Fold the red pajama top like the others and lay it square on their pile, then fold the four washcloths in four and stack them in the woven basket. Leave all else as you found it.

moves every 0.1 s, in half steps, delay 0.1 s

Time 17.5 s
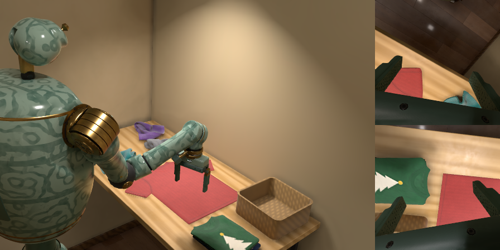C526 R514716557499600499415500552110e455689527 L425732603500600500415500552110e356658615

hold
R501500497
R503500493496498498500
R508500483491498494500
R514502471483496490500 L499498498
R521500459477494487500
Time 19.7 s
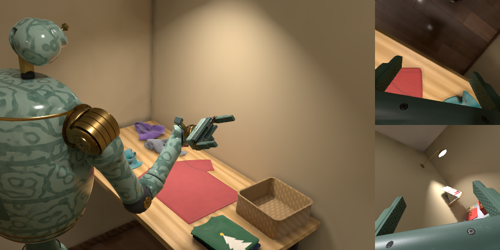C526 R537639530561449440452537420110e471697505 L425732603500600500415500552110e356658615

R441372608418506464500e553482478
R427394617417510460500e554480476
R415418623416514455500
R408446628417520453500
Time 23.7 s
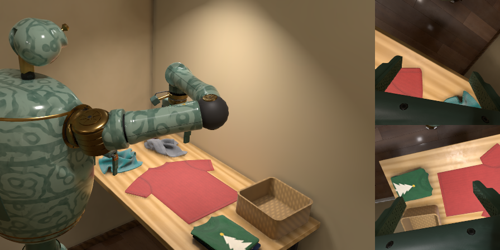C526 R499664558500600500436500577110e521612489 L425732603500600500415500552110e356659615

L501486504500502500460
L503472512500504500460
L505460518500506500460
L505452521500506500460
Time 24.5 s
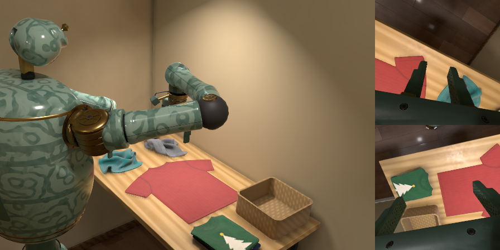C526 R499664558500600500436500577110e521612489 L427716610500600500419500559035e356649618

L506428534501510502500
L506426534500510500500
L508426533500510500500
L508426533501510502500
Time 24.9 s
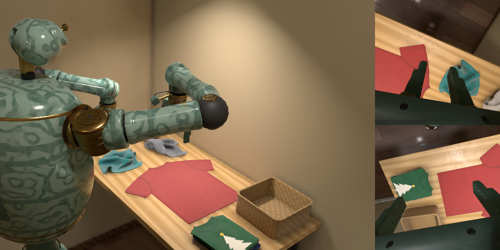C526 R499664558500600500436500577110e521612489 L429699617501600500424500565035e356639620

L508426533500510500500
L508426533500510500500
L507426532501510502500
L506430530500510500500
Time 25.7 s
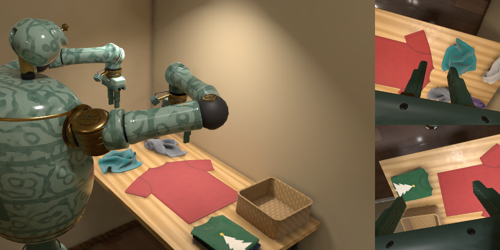C526 R499664558500600500436500577110e521612489 L432668631500600500435500576035e361622620

L502482506501502502500
hold
hold
hold
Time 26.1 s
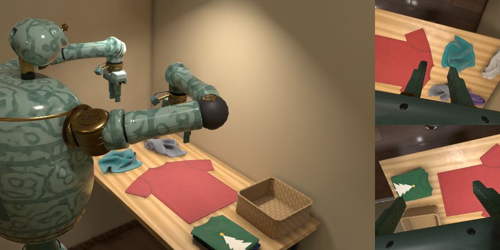C526 R499664558500600500436500577110e521612489 L433664633500600500436500577035e362619620

B502500498
B505500494
B508500490
B512499487
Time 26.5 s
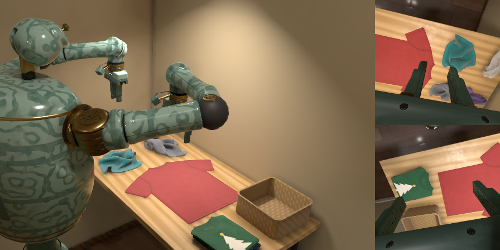C526 R500664558500600500437500577110e522612489 L435664633500600500437500578035e364619621

L501500502 B515499484
B518499480
B520499477
B522499475
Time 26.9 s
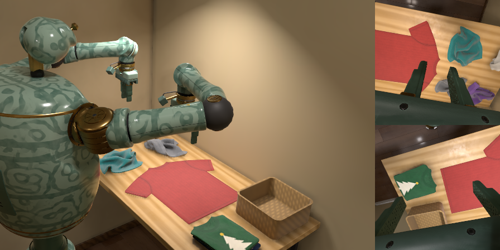C526 R507664557500600500441500581110e524612487 L446664637500600500441500581035e373619627

B523499474
B525499472
B525499471
B525499471
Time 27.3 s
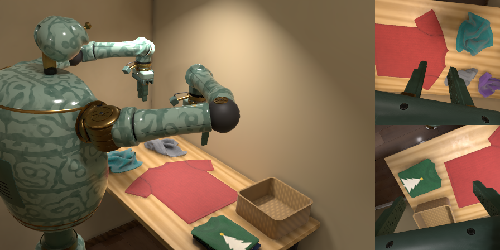C526 R517664556500600500448500585110e528612485 L463664640500600500448500586035e389619636

B525499472
B525499473
B523499474
B521499476
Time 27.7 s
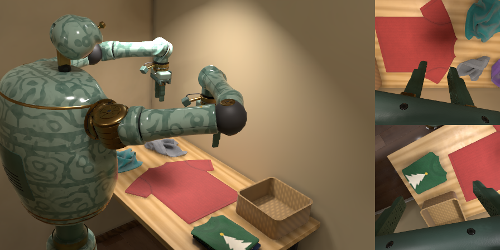C526 R528664554500600500456500590110e533612482 L481664642500600500456500590035e407619645

B519499479
B516499482
B513499485
B510500488
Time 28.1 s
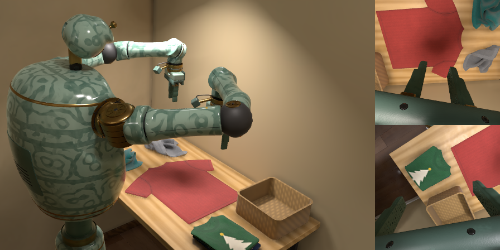C526 R535664552500600500461500592110e536612479 L494664643500600500462500592035e422619650

B507500492
B504500496
hold
hold
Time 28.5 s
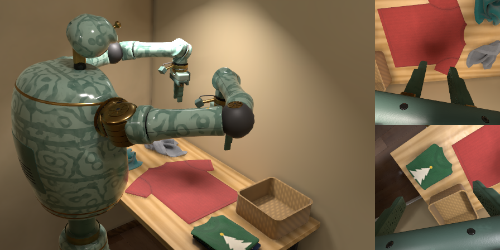C526 R537664551500600500463500593110e537612478 L499664643500600500464500593035e427619652

hold
R500502500 L500502500
R500512500e500510500 L500512500e500506500
R500526500e502522499 L500526500e501516504
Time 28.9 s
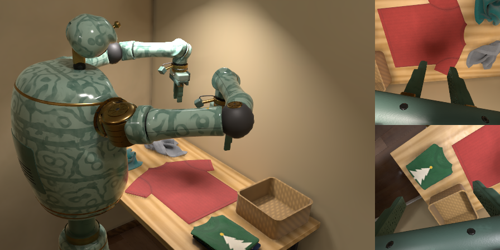C526 R537665551500600500463500593110e537612478 L498665643500600500464500593035e427619652

R500536500e503534501 L500536500e501524504
R500544500e504542502 L500544500e501532504
R499552498e506546501 L500552500e501540509
R500546500e504542499 L500546500e500536507
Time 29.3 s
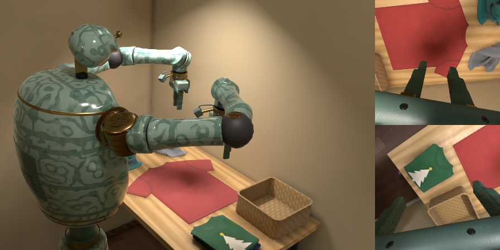C526 R537674551500600499463500593110e537620478 L499674643500600500464500593035e427625653

R500542500e506542501 L497542499e501536509
R497538499e506540501 L497538499e501538509
R497538499e506538501 L500538500e503534508
R499540498e506540501 L500540500e503534508
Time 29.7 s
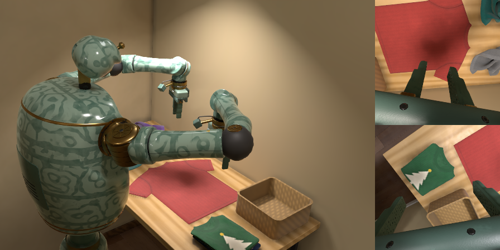C526 R537684551500600500463500593110e538629478 L498684643500600500464500593035e427634655

R500540500e506540501 L500540500e503536508
R500536500e506538501 L499536498498500501500e503534508
R499538498498500501500e506540501 L499536498e503534508
R499540498e507544503 L498540501e501536509
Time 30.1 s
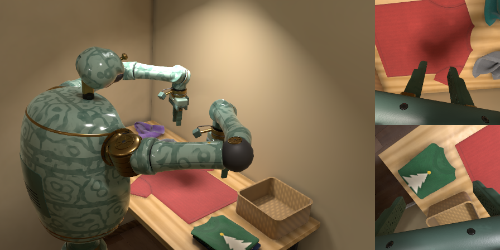C526 R538693551500600499463500593110e540638478 L499693643499600500464500593035e428641656

R500540500e507542500 L498540501e500534510
R500538500e506540498 L499538498e501534509
R499534498e506536498 L499534498e501530509
R497532499e506536498 L499530498e501528509
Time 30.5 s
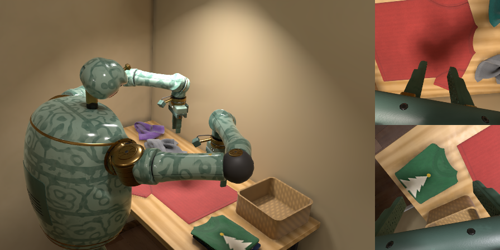C526 R538702551500600499463501593110e541647479 L498702643499600500464500593035e428649659

R497526499e506536498 L499526498502500499500e501526509
R499516498502500499500e503524498 L499516498e502516506
R499504498 Le497502502
hold
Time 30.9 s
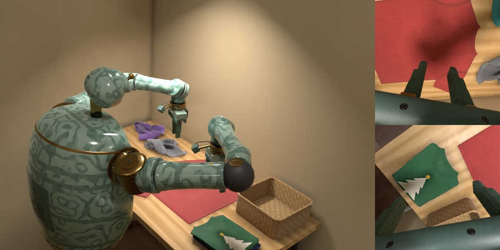C526 R537707551500600500463500593110e542654478 L499707643500600500464500593035e428654660

hold
hold
R500502500 L500500500
R497502499500498500460 L499500498
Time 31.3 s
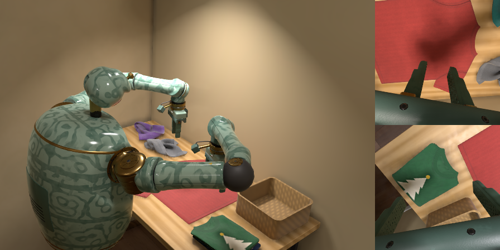C526 R537707551500600500463500593110e542654478 L498707643500600500464500593035e428654660

R496504501500494500460 L495504496500504500500
R495508503500490500460 L491510494500508500500
R495514506500486500463 L488514493500510500500
R493516507500482500500 L487516492500512500500
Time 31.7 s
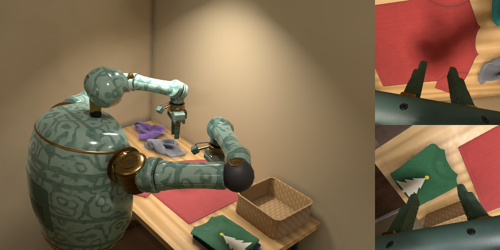C526 R537708551500600500458500591048e542655479 L497708642500600500467500595035e428655661

R490518507500478500500 L485518489500514500500
R488522508501476502500 L482520488500516500500
R488524511501474502500 L479524487500518500500
R488526511502470499500 L478528486500520500500
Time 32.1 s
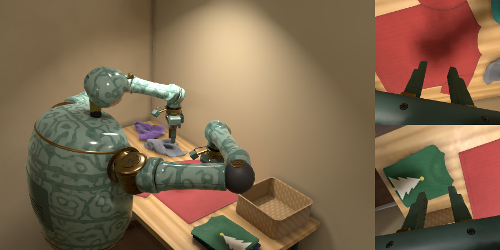C526 R535713553500600499443500582035e543657481 L494713640500600501479499598035e426657662

R486530512502466499500 L477530484498520501500
R485530513500466500500 L476530483498522501500
R485530513500466500500 L476530483500524500500
R486532515501466502500 L474532484500522500500
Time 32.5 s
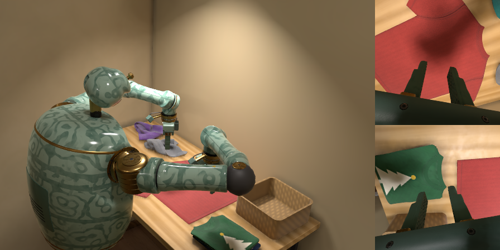C526 R532720556500600499424501565035e545661485 L489720636500600500495500600035e423662664

R487532513501466502500 L474532484500522500500
R486532512502464499500 L476530483500524500500
R485530513502464499500 L476530483500524500500
R485530513501466502500 L473532482498522501500
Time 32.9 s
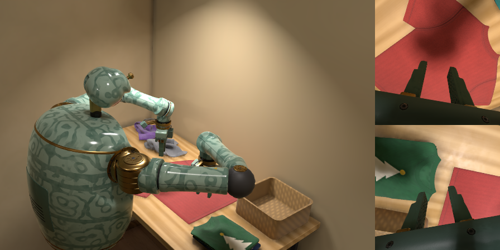C526 R529727559500600499409500541035e546666489 L483727633500600500513500599035e420667666

R485530513501466502500 L474532484498522501500
R487532513502464499500 L476530483500524500500
R487532513502464499500 L475530481500524500500
R485530513501466502500 L474530484500522500500
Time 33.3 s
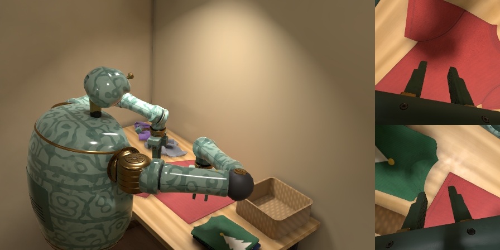C526 R526734563500600500401500515035e547672493 L478734629500600500531500595035e417673667

R485530513501466502500 L474532484500522500500
R485530513502466499500 L474532484500522500500
R486532512502466499500 L476530483500524500500
R486532512500464500500 L475530481500524500500
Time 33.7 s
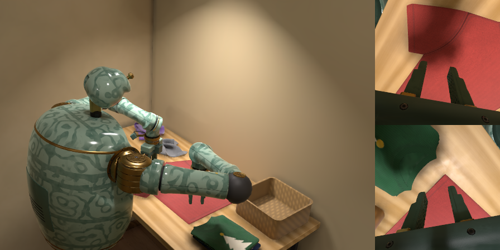C526 R523742566500600500401500489035e547677497 L472741625500600500547500588035e414678668

R486530515500464500500 L475532481500522500500
R486530515503466501500 L474532484500522500500
R486528512503468501500 L475530485498522501500
R488526511500470500500 L478526486498520501500
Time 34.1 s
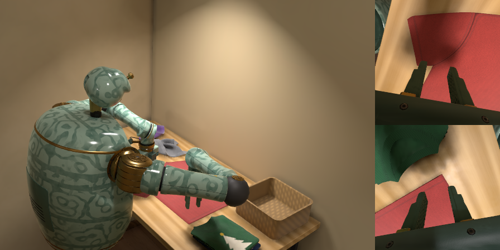C526 R520749569500600500407500462035e546683501 L467748622500600500562500578035e412684667

R488524511500474500500 L481524486500518500500
R490522510500476500500 L482522488500516500500
R491518508502478499500 L485518489499514498500
R492516506503482501500 L486514490499512498500
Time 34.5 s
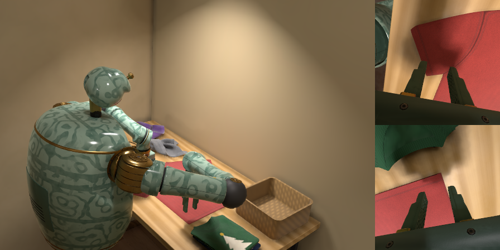C526 R518754572500600499417500444035e545687505 L463754619499600500572501569035e410688667

R493512505501486502500 L487512492500510500500
R495510503500488500500 L491510494500506500500
L496506498500504500500
hold
